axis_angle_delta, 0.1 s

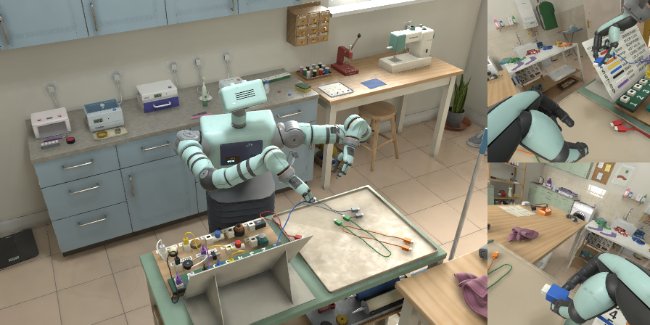R 582 177 253, -9 43 -90, 95 32 5, 6, tips 15 26 104, 13 51 106, 6 38 53. L 426 331 244, 0 -50 -86, -100 0 0, 16, tips 12 -20 105, 13 -59 105, 5 -37 62. Base. Camera 1901 -253 1320, -83 12 -55, 16 99 -2

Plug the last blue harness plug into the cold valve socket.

right position: -0.8 -3.1 4.9; rotation: -0.49 -0.19 0.85 10.2; gripper: 0.0; thumb: 0.2 1.9 -0.7; index: 0.4 -1.9 -0.8; middle: 0.0 0.0 0.0
left position: 0.0 0.0 0.0; thumb: 0.0 0.0 0.0; index: -0.1 0.0 0.0; middle: 0.0 0.1 0.0
base: 0.0 0.0 0.0
